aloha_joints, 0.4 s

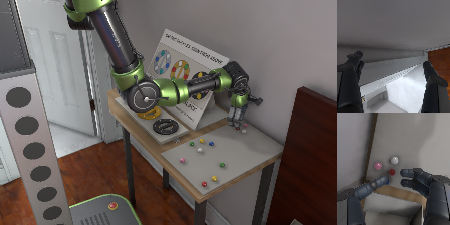R joints -1 11 80 20 -56 142, 596 -193 37, 1 -6 -100, -86 -52 2, 24, tips 0 -21 129, 12 21 131, -12 21 130. L joints 57 28 89 9 -107 12, 452 761 259, 42 63 -66, -16 -66 -73, 126, tips 0 75 145, 12 -74 147, -12 -74 147. Torso joints 694. Base. Camera -102 -991 749, 38 75 -54, 89 -45 -1
[0.998, 0.484, 1.549, 0.160, -1.863, 0.214, 1.00, 0.000, 0.075, 0.145, 0.012, -0.074, 0.147, -0.012, -0.074, 0.147, -0.009, 0.191, 1.394, 0.345, -0.985, 2.482, 0.19, 0.000, -0.021, 0.129, 0.012, 0.021, 0.131, -0.012, 0.021, 0.130, 0.694, 0.000, 0.000, 0.000]

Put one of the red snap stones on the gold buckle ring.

[0.999, 0.483, 1.549, 0.160, -1.864, 0.214, 1.00, 0.000, 0.075, 0.145, 0.012, -0.074, 0.147, -0.012, -0.074, 0.147, 0.004, 0.211, 1.339, 0.396, -0.954, 2.493, 0.17, 0.000, -0.020, 0.130, 0.012, 0.019, 0.131, -0.012, 0.019, 0.130, 0.694, 0.000, 0.000, 0.000]
